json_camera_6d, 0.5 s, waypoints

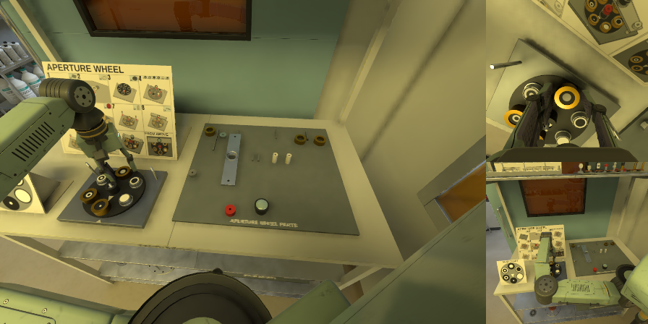R -370 24 601, 0 67 74, 88 -36 32, 50. Base. Camera 1310, 0 -67 -74
{"arm": {"position": [-0.370, 0.024, 0.601], "rotation": [-0.482, -0.647, 0.591, 0.876, -0.358, 0.323], "gripper": 0.050}, "base": [0.000, 0.000, 0.000]}

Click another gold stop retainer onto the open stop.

{"arm": {"position": [-0.351, -0.021, 0.562], "rotation": [-0.482, -0.647, 0.591, 0.876, -0.357, 0.323], "gripper": 0.054}, "base": [0.000, 0.000, 0.000]}
